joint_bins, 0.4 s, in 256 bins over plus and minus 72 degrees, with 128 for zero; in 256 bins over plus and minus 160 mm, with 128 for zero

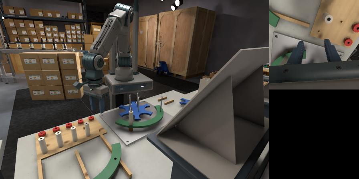R joints 15 38 -23 99 20 47 4, 508 -281 149, 0 0 -100, -78 -62 0, 44. Torso joints 562. Base. Camera 1098 -338 470, -86 36 -36, 38 93 2

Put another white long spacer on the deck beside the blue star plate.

138 138 131 122 131 124 119 102 128 128 128 128
